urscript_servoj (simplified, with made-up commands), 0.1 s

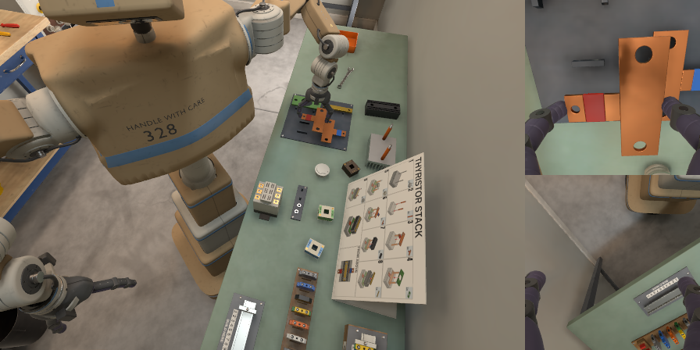R joints -32 140 24 126 -50 22 69, 313 -353 290, 0 0 -100, 0 100 0, 126, tips 0 -74 146, 0 74 147. L joints 98 127 -131 125 -63 -23 -57, 45 507 80, 0 0 -100, 77 63 0, 90, tips 0 56 146, 0 -51 147. Torso joints 667. Base. Camera 567 -106 918, -43 29 -86, 57 82 -1
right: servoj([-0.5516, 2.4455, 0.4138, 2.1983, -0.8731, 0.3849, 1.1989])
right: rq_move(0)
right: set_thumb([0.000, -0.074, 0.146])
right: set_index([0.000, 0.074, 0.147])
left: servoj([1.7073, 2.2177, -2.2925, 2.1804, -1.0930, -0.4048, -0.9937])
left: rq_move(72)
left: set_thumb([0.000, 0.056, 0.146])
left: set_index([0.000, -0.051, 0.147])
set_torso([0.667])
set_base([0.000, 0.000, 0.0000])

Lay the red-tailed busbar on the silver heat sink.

right: servoj([-0.5506, 2.4455, 0.4139, 2.1978, -0.8736, 0.3865, 1.1984])
left: servoj([1.7132, 2.0734, -2.1684, 2.0927, -1.1872, -0.2880, -0.9030])
left: rq_move(103)
left: set_thumb([0.000, 0.047, 0.146])
left: set_index([0.000, -0.040, 0.147])
set_base([0.000, 0.000, -0.0003])
